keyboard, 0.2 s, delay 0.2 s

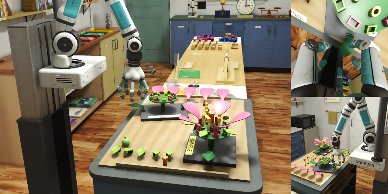R -77 533 1558, -8 100 3, -61 -3 -79, 79, tips 0 -48 147, 46 -15 146, 28 38 147, -28 39 147, -45 -14 146. Base. Camera 634, -1 33 94, 100 3 0

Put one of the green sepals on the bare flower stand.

> r13 s32 i1 q18 l1 x26 thumb 0 -1 -1 index -1 1 -1 middle -1 0 -2 ring 1 -1 -2 little 1 1 -1
